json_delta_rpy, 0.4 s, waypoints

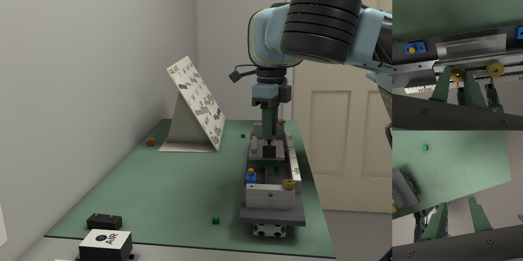R 369 -380 1067, 0 0 -100, -13 -99 0, 36. L 411 81 1002, 0 0 -100, -37 -93 0, 23. Base. Camera 428 964 1268, 17 -94 -28, -98 -17 -3

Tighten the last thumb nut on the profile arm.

{"right": {"position": {"x": 0.4, "y": 0.0, "z": 0.5}}, "left": {"position": {"x": 0.5, "y": 0.1, "z": 0.9}, "rotation": {"roll": 0.5, "pitch": -0.2, "yaw": -51.1}, "grip": 0.00}, "base": {"forward": 0.0, "left": -0.2, "turn_left": 0.0}}
